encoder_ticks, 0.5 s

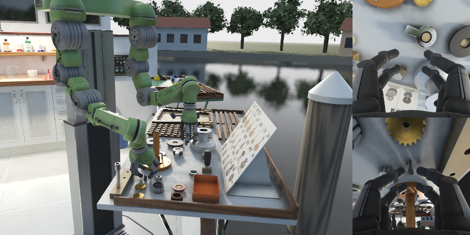R joints 1 -14 58 44 159 130 -75, 426 -98 27, -25 43 -87, -87 -50 0, 20, tips 18 -19 147, 18 18 146, -18 16 146, -18 -16 146. L joints -3 -20 41 93 118 151 86, 410 183 86, 0 0 -100, -83 56 0, 46, tips 18 31 146, 18 -31 147, -18 -30 147, -18 30 147. Torso joints 843. Base. Camera 1178 -772 549, -64 72 -28, 74 67 2
2061,1892,2705,2554,3854,3530,1191,20,18,-19,147,18,18,146,-18,16,146,-18,-16,146,2019,1818,2513,3110,3386,3764,3029,46,18,31,146,18,-31,147,-18,-30,147,-18,30,147,843,0,0,2048

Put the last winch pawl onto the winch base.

2013,1798,2745,2706,3764,3535,1606,34,18,-26,147,18,26,147,-18,26,146,-18,-25,147,2018,1819,2510,3112,3387,3761,3033,46,18,31,146,18,-31,147,-18,-31,147,-18,31,147,843,0,0,2048
